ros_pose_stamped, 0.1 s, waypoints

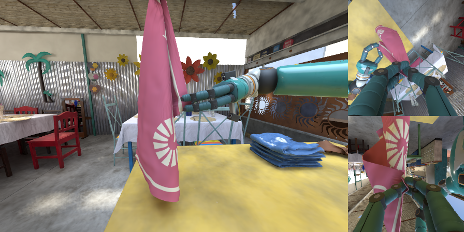R 465 -33 1083, -29 93 -23, -95 -31 -1, 0, tips 0 -6 146, 12 5 147, -12 1 147. L 472 32 1317, 46 15 -88, 56 72 42, 0, tips 0 1 145, 12 -2 147, -12 -4 147. Base. Head 0 10. Camera 201 0 1098, 98 0 -17, 0 -100 0
right_pose: {position: {x: 0.4653, y: -0.0329, z: 1.0826}, orientation: {x: -0.637, y: 0.460, z: 0.498, w: 0.369}}
right_gripper: {position: 0.0000}
right_thumb: {thumb_x: 0.0000, thumb_y: -0.0064, thumb_z: 0.1455}
right_index: {index_x: 0.0115, index_y: 0.0050, index_z: 0.1469}
right_middle: {middle_x: -0.0115, middle_y: 0.0015, middle_z: 0.1469}
left_pose: {position: {x: 0.4720, y: 0.0321, z: 1.3165}, orientation: {x: 0.339, y: 0.907, z: 0.157, w: 0.193}}
left_gripper: {position: 0.0000}
left_thumb: {thumb_x: 0.0000, thumb_y: 0.0012, thumb_z: 0.1449}
left_index: {index_x: 0.0115, index_y: -0.0017, index_z: 0.1468}
left_middle: {middle_x: -0.0115, middle_y: -0.0041, middle_z: 0.1469}
base: {forward: 0.0000, left: 0.0000, turn_left: 0.000}
head: {pan: 0.000, tilt: 0.175}

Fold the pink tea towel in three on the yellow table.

right_pose: {position: {x: 0.4664, y: -0.0339, z: 1.0822}, orientation: {x: -0.637, y: 0.460, z: 0.498, w: 0.369}}
right_thumb: {thumb_x: 0.0000, thumb_y: 0.0194, thumb_z: 0.1292}
right_index: {index_x: 0.0115, index_y: -0.0162, index_z: 0.1353}
right_middle: {middle_x: -0.0115, middle_y: -0.0191, middle_z: 0.1348}
left_pose: {position: {x: 0.4716, y: 0.0323, z: 1.3172}, orientation: {x: 0.346, y: 0.905, z: 0.156, w: 0.193}}
left_thumb: {thumb_x: 0.0000, thumb_y: -0.0235, thumb_z: 0.1289}
left_index: {index_x: 0.0115, index_y: 0.0187, index_z: 0.1354}
left_middle: {middle_x: -0.0115, middle_y: 0.0159, middle_z: 0.1360}
base: {forward: 0.0002, left: 0.0001, turn_left: 0.000}
head: {pan: 0.000, tilt: 0.181}
